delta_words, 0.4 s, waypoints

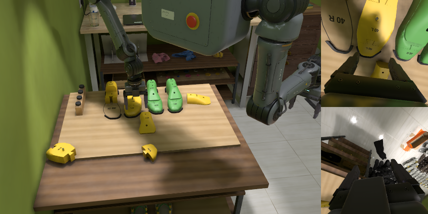R 601 730 1071, 0 100 0, 73 0 -68, 94. L -125 819 1250, 0 100 0, 99 0 14, 84. Base. Camera 892, 0 55 83, 100 1 0

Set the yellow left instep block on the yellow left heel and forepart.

R right 1 near 1 tipaway 0 L right 47 up 5 near 42 ccw 2 B500500500
